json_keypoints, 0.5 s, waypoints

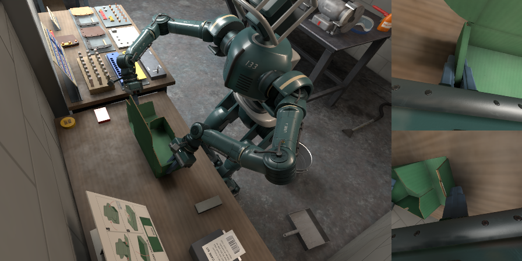R 490 -173 823, 1 57 -82, 1 -82 -57, 0. L 493 167 814, 59 1 -81, 1 -100 -1, 9. Base. Camera 727 596 1647, -39 -51 -77, -87 48 13
{"right": {"points": [488.9, -241.9, 921.2, 490.2, -164.9, 828.6, 490.3, -181.3, 817.1]}, "left": {"points": [422.3, 166.0, 910.7, 493.0, 152.8, 813.5, 492.7, 182.1, 813.7]}, "base": [0.0, 0.0, 0.000]}

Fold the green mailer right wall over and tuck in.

{"right": {"points": [479.7, -210.0, 930.8, 489.0, -130.6, 839.3, 489.4, -163.9, 818.7]}, "left": {"points": [422.6, 163.9, 908.9, 493.0, 154.1, 811.7, 492.8, 174.3, 811.6]}, "base": [0.0, -0.1, 0.000]}
